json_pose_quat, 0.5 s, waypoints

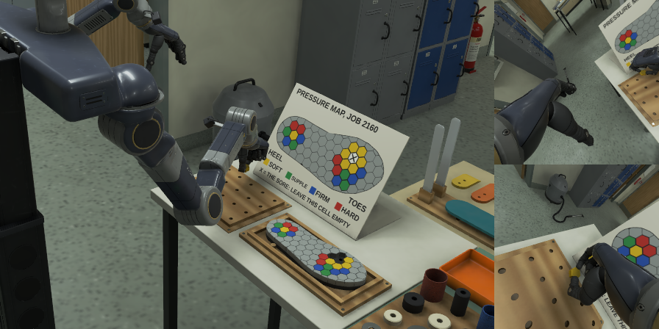R 585 4 907, 0 0 -100, 87 49 0, 8, tips 18 30 107, 18 62 108, 6 44 63, -10 41 57, -22 41 51. L 473 252 1170, 0 0 -100, -100 0 0, 96, tips 15 12 123, 21 -106 124, 4 -106 125, -13 -107 122, -28 -104 102. Base. Camera -508 -1211 1846, 58 65 -49, 76 -64 6
{"right": {"position": [0.585, 0.004, 0.907], "rotation": [0.001, 0.507, 0.862, 0.001], "gripper": 0.008, "thumb": [0.018, 0.030, 0.107], "index": [0.018, 0.062, 0.108], "middle": [0.006, 0.044, 0.063], "ring": [-0.010, 0.041, 0.057], "little": [-0.022, 0.041, 0.051]}, "left": {"position": [0.473, 0.252, 1.170], "rotation": [0.002, 0.707, -0.707, 0.000], "gripper": 0.096, "thumb": [0.015, 0.012, 0.123], "index": [0.021, -0.106, 0.124], "middle": [0.004, -0.106, 0.125], "ring": [-0.013, -0.107, 0.122], "little": [-0.028, -0.104, 0.102]}, "base": [0.000, 0.000, 0.000]}

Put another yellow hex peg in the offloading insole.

{"right": {"position": [0.565, -0.112, 0.912], "rotation": [0.006, 0.507, 0.862, -0.006], "gripper": 0.000, "thumb": [0.018, 0.040, 0.101], "index": [0.020, 0.049, 0.101], "ring": [-0.010, 0.043, 0.056], "little": [-0.021, 0.041, 0.052]}, "left": {"position": [0.473, 0.251, 1.170], "rotation": [0.001, 0.707, -0.707, 0.000]}}
